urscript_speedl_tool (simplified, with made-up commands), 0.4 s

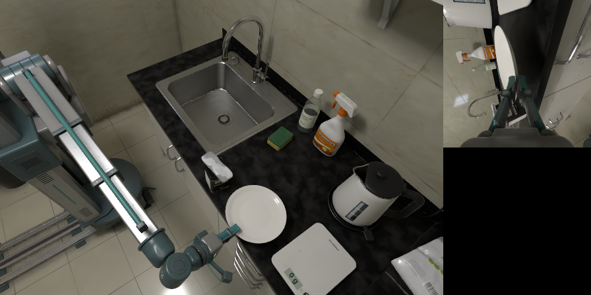R 34 822 250, 69 43 58, -33 90 -28, 4. Camera 890, -1 82 57, 100 1 0

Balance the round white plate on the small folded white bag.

speedl(in_tool([-0.021, -0.163, -0.073, 0.03, 0.00, 0.00]), a=5)
rq_move(254)
